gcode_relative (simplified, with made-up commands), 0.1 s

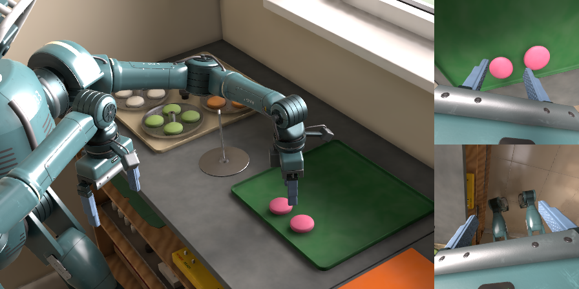R 353 -1 994, 0 0 -100, 0 -100 0, 110. L 526 373 824, -1 -2 -100, 57 -82 1, 64. Base. Camera 1168 -748 1824, -50 67 -55, 83 55 -9

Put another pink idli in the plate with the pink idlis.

T2 G91 G1 X13.9 Y-11.1 Z-3.9 A-0.2 B-0.1 C-2.0 S63.9
